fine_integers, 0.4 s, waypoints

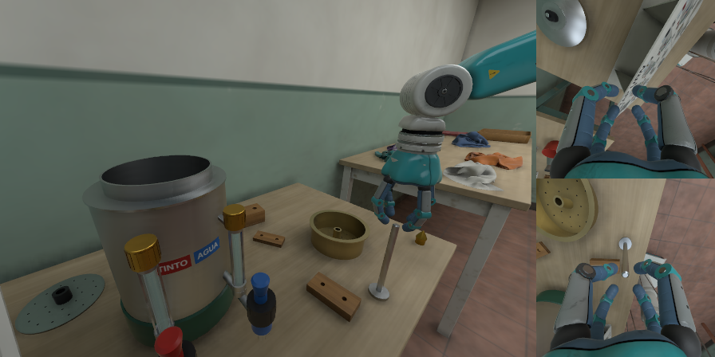R 311 -421 194, -1 1 -100, -88 47 1, 34, tips 0 -23 123, 24 0 123, 0 24 123, -24 0 123. L 354 351 332, 0 -1 -100, -10 -99 1, 30, tips 0 22 123, 22 0 123, 0 -22 123, -22 0 123. Base. Camera 156 -47 394, 80 -48 -35, -51 -86 0
31102,-42121,19361,16150,-26938,-160,3393,0,-2326,12298,2420,0,12297,0,2407,12329,-2417,0,12321,35380,35078,33238,31300,-1585,-49,3003,0,2174,12321,2164,0,12315,0,-2169,12268,-2175,0,12271,0,0,0

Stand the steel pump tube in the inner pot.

31298,-41952,14476,16200,-27036,-127,1784,0,-1493,12301,1632,0,12304,0,1519,12337,-1629,0,12329,35390,35076,33236,31302,-1583,-57,3039,0,2222,12273,2169,0,12311,0,-2174,12264,-2170,0,12276,5,2,-5
